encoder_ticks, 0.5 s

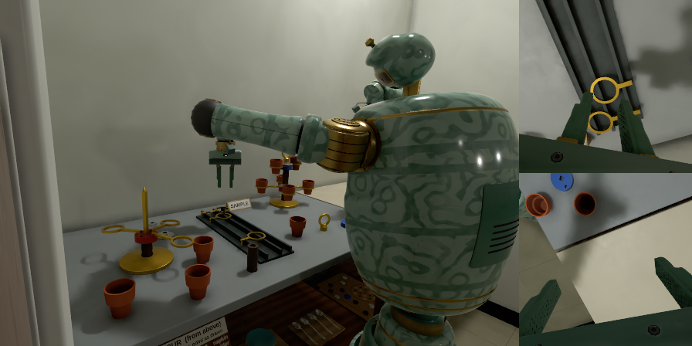R joints 131 59 -95 107 -118 132 -88, 454 -298 317, 1 0 -100, 100 0 1, 110. L joints 114 48 -106 86 132 -103 43, 561 307 163, -3 0 -100, 42 91 -1, 30. Torso joints 254. Base. Camera -361 701 408, 85 -49 -20, -49 -87 4
3538,2716,968,3267,709,3548,1047,110,3350,2590,839,3023,3554,875,2542,30,254,0,0,2048

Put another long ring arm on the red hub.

3541,2716,969,3267,709,3551,1046,110,3362,2559,762,2973,3489,1022,2884,30,252,0,0,2048
